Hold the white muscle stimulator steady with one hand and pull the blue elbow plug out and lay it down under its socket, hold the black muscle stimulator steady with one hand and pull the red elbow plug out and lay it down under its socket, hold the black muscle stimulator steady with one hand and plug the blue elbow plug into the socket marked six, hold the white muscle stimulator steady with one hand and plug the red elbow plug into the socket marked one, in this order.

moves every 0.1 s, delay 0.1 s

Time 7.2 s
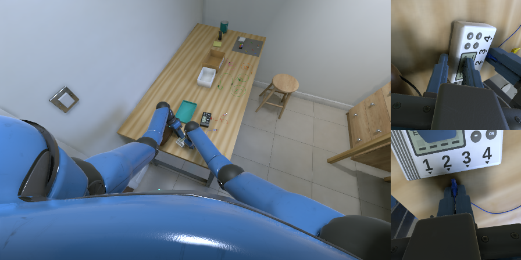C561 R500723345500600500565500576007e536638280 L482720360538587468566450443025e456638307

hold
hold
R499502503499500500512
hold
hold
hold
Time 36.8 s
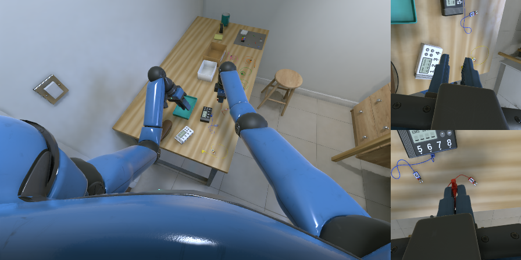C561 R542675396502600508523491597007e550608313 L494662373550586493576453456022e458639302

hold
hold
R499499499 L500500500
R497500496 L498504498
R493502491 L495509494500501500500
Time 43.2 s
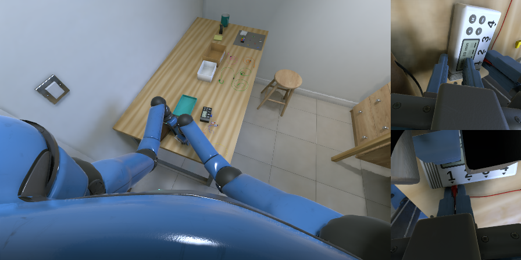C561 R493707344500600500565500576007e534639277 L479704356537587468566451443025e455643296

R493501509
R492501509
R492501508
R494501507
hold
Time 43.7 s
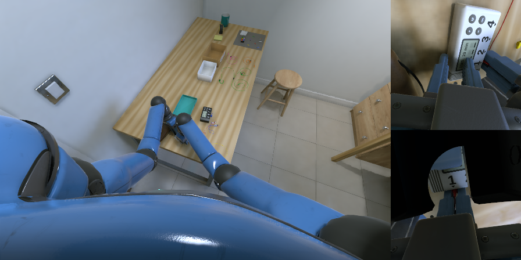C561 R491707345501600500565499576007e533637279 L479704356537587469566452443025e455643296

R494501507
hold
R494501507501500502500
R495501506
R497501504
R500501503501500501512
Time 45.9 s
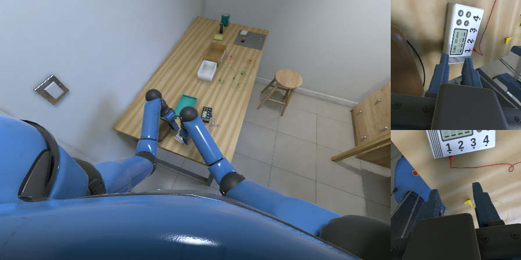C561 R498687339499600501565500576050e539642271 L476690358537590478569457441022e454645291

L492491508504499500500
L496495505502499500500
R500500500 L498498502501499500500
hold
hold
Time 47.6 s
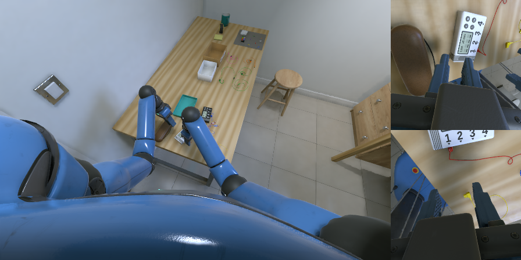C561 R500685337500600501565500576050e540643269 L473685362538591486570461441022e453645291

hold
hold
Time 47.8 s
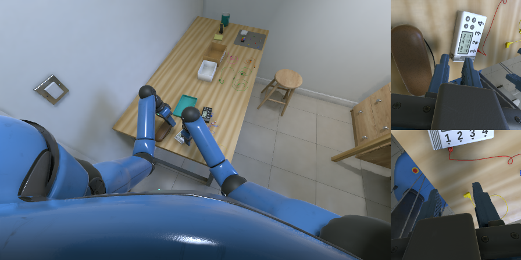C561 R500685337500600501565500576050e540643269 L473685362538591486570461440022e453645291

hold
hold
hold
hold
hold
hold
L500499500
hold
hold
R500500500
done
